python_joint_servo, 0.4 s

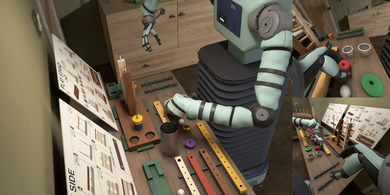R joints 44 94 -61 128 125 -29 9, 348 -210 201, -29 50 -82, 87 50 0, 56, tips 13 5 104, 18 74 105, 3 74 105. L joints 26 37 -38 97 100 -75 2, 367 93 32, -39 -22 -89, -49 87 0, 27, tips 13 -16 105, 18 -56 105, 4 -56 105. Torso joints 307. Base. Camera 691 941 882, -18 -75 -64, -95 30 -9
right.servo_j([0.762, 1.632, -1.069, 2.226, 2.184, -0.502, 0.164])
right.gripper.move(0.056)
right.move_thumb(0.013, 0.005, 0.104)
right.move_index(0.018, 0.074, 0.105)
right.move_middle(0.003, 0.074, 0.105)
left.servo_j([0.446, 0.653, -0.665, 1.692, 1.752, -1.306, 0.041])
left.gripper.move(0.027)
left.move_thumb(0.013, -0.016, 0.105)
left.move_index(0.018, -0.056, 0.105)
left.move_middle(0.004, -0.056, 0.105)
torso.move(0.307)
base.move(0.000, 0.000, 0.000)

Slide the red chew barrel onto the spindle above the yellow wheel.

right.gripper.move(0.057)
right.move_thumb(0.013, 0.004, 0.104)
right.move_index(0.018, 0.073, 0.105)
right.move_middle(0.003, 0.073, 0.105)
left.servo_j([0.503, 0.717, -0.658, 1.787, 1.807, -1.343, 0.158])
left.gripper.move(0.012)
left.move_thumb(0.014, -0.028, 0.102)
left.move_index(0.018, -0.049, 0.103)
left.move_middle(0.004, -0.053, 0.104)
